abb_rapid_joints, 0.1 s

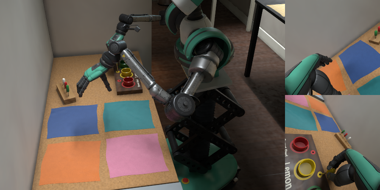R joints 8 68 1 131 75 -68 -1, 418 -235 911, 0 0 -100, 76 65 0, 5, tips 15 35 124, 24 53 125, 6 57 126, -10 43 56, -22 41 51. L joints 58 49 -25 113 50 -98 34, 540 254 1026, 0 0 -100, -100 0 0, 96, tips 15 12 123, 21 -106 124, 4 -106 125, -12 -107 122, -28 -104 102. Torso joints 222. Base. Camera 500 1403 1763, -11 -82 -56, -99 15 -1
T_ROB_R: MoveAbsJ [8.3,68.3,1.3,131.4,74.8,-68.0,-1.1], vmax, fine, tool0;
T_ROB_R: g_MoveTo 4.7;
T_ROB_R: Set_thumb [14.7,35.4,124.3];
T_ROB_R: Set_index [24.1,53.2,125.3];
T_ROB_R: Set_middle [6.2,57.1,125.6];
T_ROB_R: Set_ring [-10.2,42.7,56.2];
T_ROB_R: Set_little [-21.8,41.4,51.0];
T_ROB_L: MoveAbsJ [58.2,48.5,-24.9,112.7,49.8,-98.4,33.5], vmax, fine, tool0;
T_ROB_L: g_MoveTo 96.0;
T_ROB_L: Set_thumb [15.1,12.0,123.1];
T_ROB_L: Set_index [21.1,-105.7,124.2];
T_ROB_L: Set_middle [4.0,-106.2,125.3];
T_ROB_L: Set_ring [-12.5,-106.9,121.5];
T_ROB_L: Set_little [-28.1,-104.5,102.2];
Set_torso [221.6];
Set_base [0.0,0.0,0.0];

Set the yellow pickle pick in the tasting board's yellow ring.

T_ROB_R: MoveAbsJ [7.7,68.0,1.0,131.3,74.2,-67.4,-1.4], vmax, fine, tool0;
T_ROB_R: g_MoveTo 0.0;
T_ROB_R: Set_thumb [13.7,46.5,120.9];
T_ROB_R: Set_index [23.6,51.3,124.7];
T_ROB_R: Set_middle [5.7,47.6,120.8];
T_ROB_R: Set_ring [-10.3,42.9,55.9];
T_ROB_R: Set_little [-21.5,41.4,51.0];
Set_base [-0.1,-0.1,0.0];
